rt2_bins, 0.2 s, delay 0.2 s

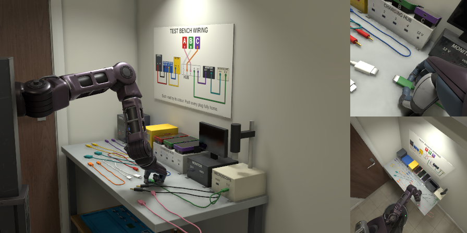R 205 -540 -3, 27 11 -96, 40 -92 1, 4, tips 15 26 90, 15 49 91, 6 36 57, -8 34 51, -17 33 46. Base. Camera -1184 -253 523, 95 -25 -19, -26 -97 0

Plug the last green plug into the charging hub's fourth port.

0 125 127 142 128 128 128 255 128 128 128 128 128 128 128 128 128 128 128 128 128 128 128 128 128 128
